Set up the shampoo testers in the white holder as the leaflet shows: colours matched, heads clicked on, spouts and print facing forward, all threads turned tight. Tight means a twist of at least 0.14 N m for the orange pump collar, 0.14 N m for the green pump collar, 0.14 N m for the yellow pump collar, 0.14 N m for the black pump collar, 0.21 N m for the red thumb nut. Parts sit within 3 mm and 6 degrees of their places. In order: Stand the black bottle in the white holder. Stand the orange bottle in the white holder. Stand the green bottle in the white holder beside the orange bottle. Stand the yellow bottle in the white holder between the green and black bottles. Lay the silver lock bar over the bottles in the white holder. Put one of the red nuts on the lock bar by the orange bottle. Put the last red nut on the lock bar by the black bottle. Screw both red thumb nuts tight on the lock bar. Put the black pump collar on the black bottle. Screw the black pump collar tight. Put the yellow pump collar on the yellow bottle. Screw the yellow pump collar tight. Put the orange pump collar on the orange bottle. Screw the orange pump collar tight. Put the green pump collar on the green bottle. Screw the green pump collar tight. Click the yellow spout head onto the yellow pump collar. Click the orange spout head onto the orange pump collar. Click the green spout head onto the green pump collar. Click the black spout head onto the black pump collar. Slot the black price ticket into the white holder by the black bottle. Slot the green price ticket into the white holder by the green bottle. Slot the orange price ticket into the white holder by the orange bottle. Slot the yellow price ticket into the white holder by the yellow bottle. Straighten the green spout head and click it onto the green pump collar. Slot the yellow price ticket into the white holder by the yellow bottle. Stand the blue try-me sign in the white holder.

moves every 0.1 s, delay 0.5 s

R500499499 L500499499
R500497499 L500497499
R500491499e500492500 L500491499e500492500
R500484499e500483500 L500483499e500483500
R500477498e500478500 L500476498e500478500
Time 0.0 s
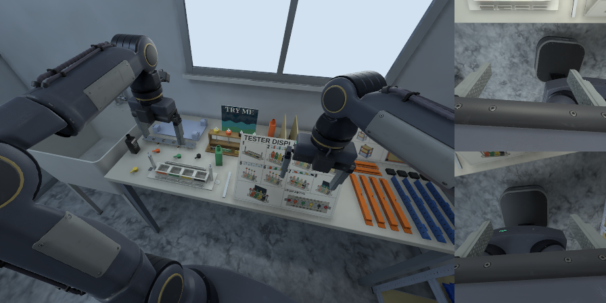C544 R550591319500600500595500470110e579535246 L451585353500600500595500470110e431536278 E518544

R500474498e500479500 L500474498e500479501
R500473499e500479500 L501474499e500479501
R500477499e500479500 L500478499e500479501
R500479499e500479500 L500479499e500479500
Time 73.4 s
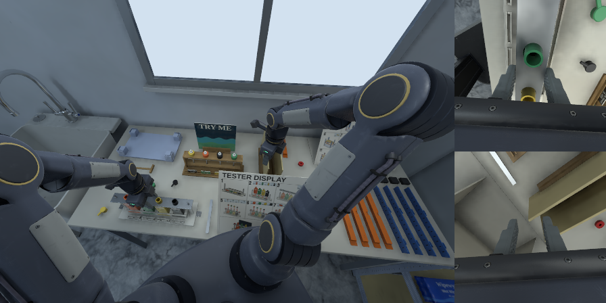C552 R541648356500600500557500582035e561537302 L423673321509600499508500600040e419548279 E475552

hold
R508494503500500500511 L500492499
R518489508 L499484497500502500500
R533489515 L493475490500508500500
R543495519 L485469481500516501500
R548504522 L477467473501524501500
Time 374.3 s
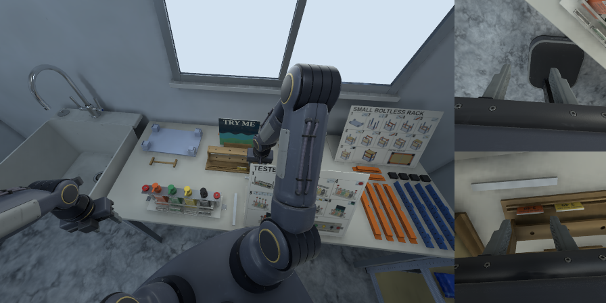C552 R535680370501599517401500511055e541550330 L403649291500600500591500542055e407537233 E475552

R501528504
R501527504
R501517502
hold
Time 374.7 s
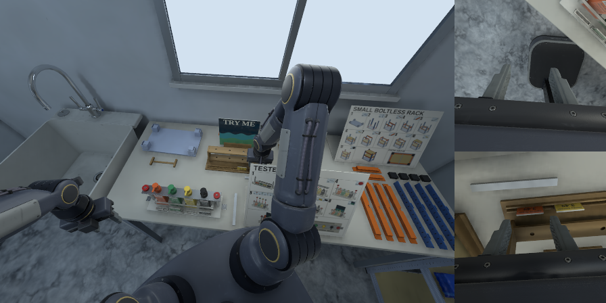C552 R535682371501598517401499511055e541552332 L403649291500600500591500542055e407537234 E475552

hold
R500499499500500500487
hold
hold
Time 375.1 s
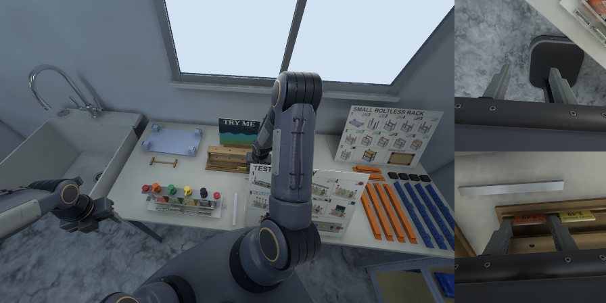C552 R535692372502599517400501510055e537560340 L403649291500600500591500542055e407537233 E475552

hold
hold
R500499499
hold
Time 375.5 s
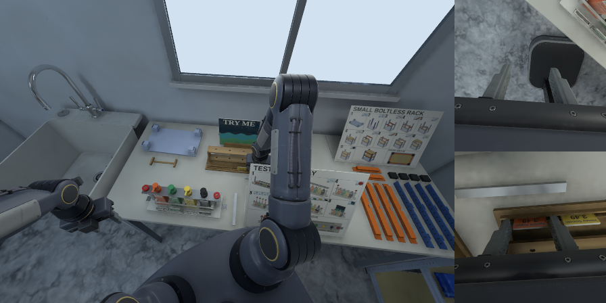C552 R535693373502599517400500510055e537560340 L403649291500600500591500542055e407537233 E475552

R500499499501500500493
R500499499501500500504
hold
hold
hold
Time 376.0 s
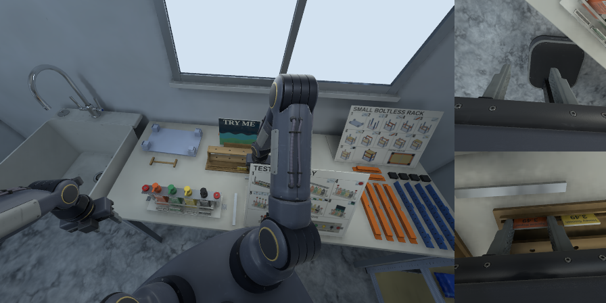C552 R535693373502599517400500510047e537560340 L403649291500600500591500542055e407537233 E475552

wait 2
R501492499 L492499495500504500500
R500482498 L482499491500508500500
R498467493 L472500485500512500500
R496455488e508466465 L464500482500515500500
R496447487e510463456 L460499480500517500500
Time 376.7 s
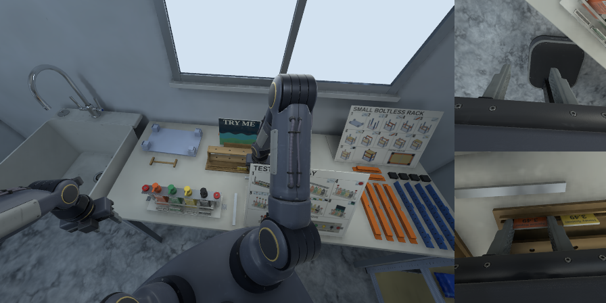C552 R535692372502598518400500510047e537560340 L403649291500600500591500541055e407537233 E475552

R497445488e514466453 L459499480500518500500
R496444490e518471451 L459499479500519501500
R494446491500500500500e518477454 L462500481500518501500
R484451489501500500500 L469499484500514501500
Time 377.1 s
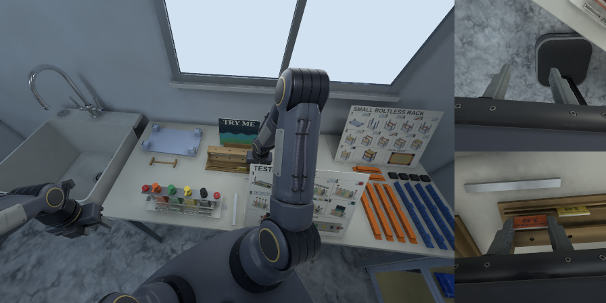C552 R535680370502598518400500510047e540550330 L392649286501600500596500527055e407537230 E475552

R473460485502500500500 L478499488500510500500
R461473481503500499500 L488500493500506500500
R453485479504500499500
R450495478504500500500
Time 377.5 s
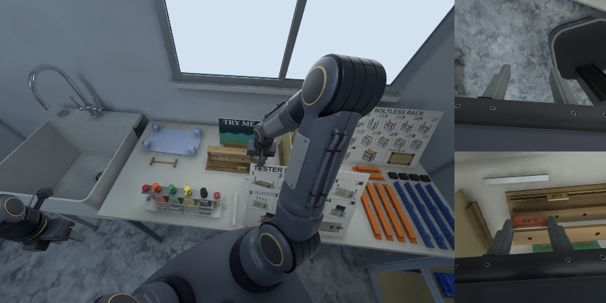C552 R533657366502598518400500510047e547537310 L375649278500600500600500501055e405538228 E475552

R449498477504500500500
R450499478504500500500 L501499499
R450499477505500500500
R450500478505500500500
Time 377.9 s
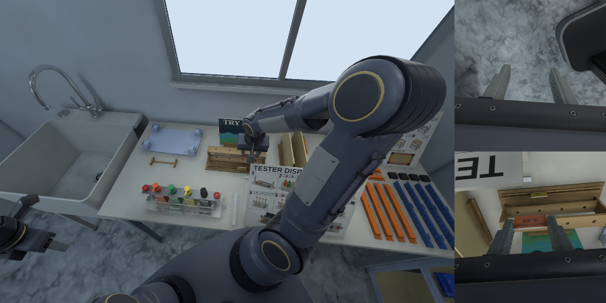C552 R518645359503597523400501510047e548533300 L369649275501600500600499491055e404539228 E475552

R449500477504500500500e460500495
R449500478504500500500
R451499478504500500500
R451499478504500500500
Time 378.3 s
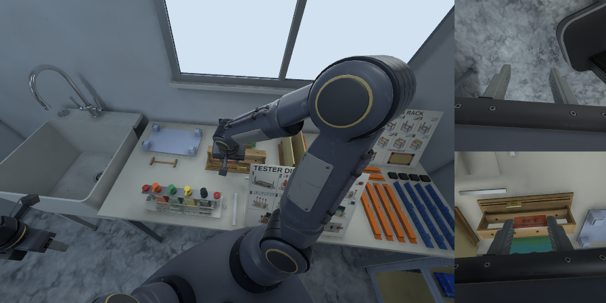C552 R496644350504596529400501510047e538532300 L369649275500600500600500491055e404539228 E475552

R450499478504500500500
R450499478504500501500
R450499478504500501500
R450499478504500500500
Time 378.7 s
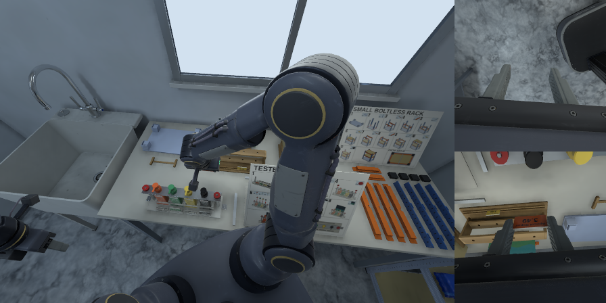C552 R475644341504594535401501510047e521533297 L369649275500600500600500491055e404539228 E475552

R451500478504500500500e461515481
R451505478505500500500
R454512479505500500500
R463527483
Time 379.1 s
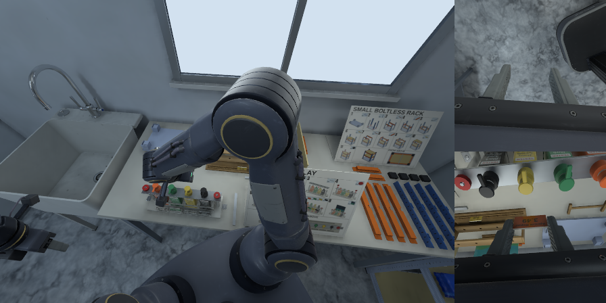C552 R453644331504591541401500510047e505536292 L369649275500600500600500491055e405539228 E475552

R474540488502500500500
R486550494
R495554497501499501500
R500555500
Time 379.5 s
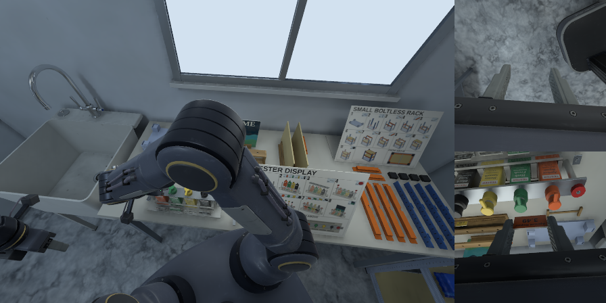C552 R432647322506588546401501511047e488544284 L369649275500600500600500491055e405539228 E475552

R501553499
R502544500
R502531500
R502516499
